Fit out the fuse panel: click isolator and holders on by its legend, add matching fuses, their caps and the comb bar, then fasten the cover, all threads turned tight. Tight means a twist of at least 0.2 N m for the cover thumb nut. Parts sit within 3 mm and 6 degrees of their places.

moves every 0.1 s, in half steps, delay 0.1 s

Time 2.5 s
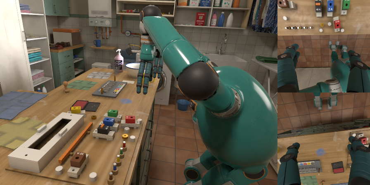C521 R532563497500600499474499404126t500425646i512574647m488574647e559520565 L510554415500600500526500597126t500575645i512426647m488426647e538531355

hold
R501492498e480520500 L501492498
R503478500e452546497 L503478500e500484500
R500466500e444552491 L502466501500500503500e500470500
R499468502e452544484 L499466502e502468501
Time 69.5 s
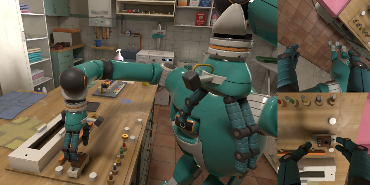C521 R457597371500600500483500401064t500459646i512540647m488540647e464549444 L535547321500600500455500589126t500575645i512426647m488426647e596524295

R497526500500502500500t500502500i500498500m500499500
R500534500t500507498i500494499m500494499
R500530500t500504500i500496500m500496500
R500522500t500504499i500497499m500497499
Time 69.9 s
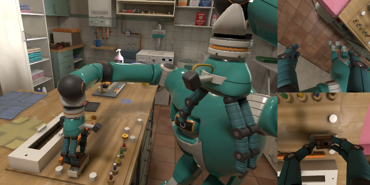C521 R455603371500600500481500402043t500470646i512529647m488530647e463552444 L535547321500600500455500589126t500575645i512426647m488426647e596524295

Rt500513497i500490498m500490498
R500508500t500522493i500484496m500484496
Rt500524492i500481495m500482495
Rt500524492m500481495
hold
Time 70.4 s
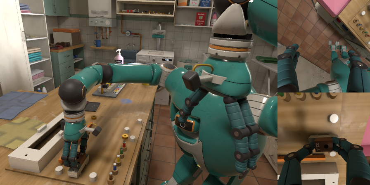C521 R455605371499600500481500402039t500471645i512528646m488528646e463554445 L535547321500600500455500589126t500575645i512426647m488426647e596524295

hold
R500472500e503478500
R500438503e505460504
R498402516500504500500
R500392537500510500500
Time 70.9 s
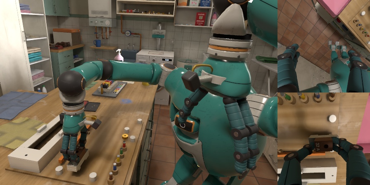C521 R455597372500600500481500402039t500472645i512528646m488528646e464549445 L535548321500600500455500589126t500575645i512426647m488426647e596524295

R501406570500514500500
R500440602500518500500
R498472620500520500500e484486617
R501490627501522498500e494488627
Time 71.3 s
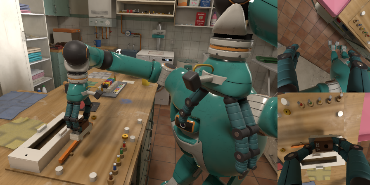C521 R455580389499600499470499405039t500472645i512528646m488528646e462541457 L535547321500600500455499589126t500575645i512426647m488426647e596524295

R501498630501524498500
R500500629501526498500
R500502629501526498500
R501502630501528498500
